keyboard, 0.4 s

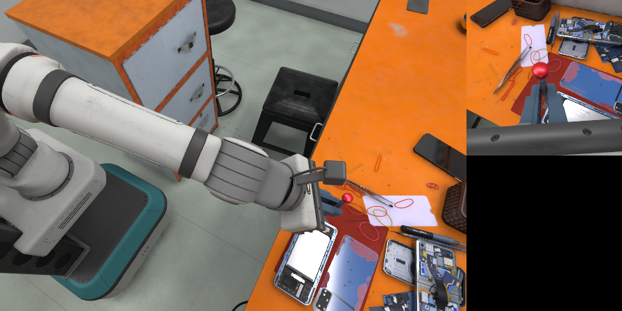R 172 417 121, 77 64 -2, -3 -1 -100, 8. Camera 516, -1 88 47, 100 1 0

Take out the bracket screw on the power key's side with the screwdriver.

> d20 w35 e15 x8
